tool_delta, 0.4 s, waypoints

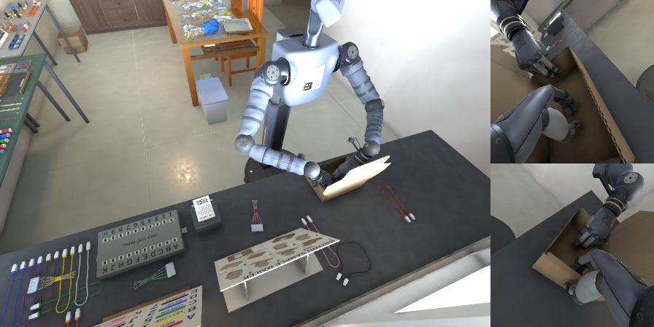R 388 968 598, 0 100 -4, 92 2 39, 5, tips 17 35 122, 22 54 122, 6 54 121, -10 43 54, -22 41 51. L 526 995 667, -1 100 -2, 88 2 47, 18, tips 14 -32 122, 23 -67 124, 6 -64 124, -9 -41 58, -21 -41 53. Base. Camera 1012, 2 80 60, 100 -2 0

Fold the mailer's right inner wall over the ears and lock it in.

R501497525502505501496t500515495i500499501m500501500r500500503l500500500 L500504516498502501501t501500500i501502500m500499500r499499499l500499500 B500500500
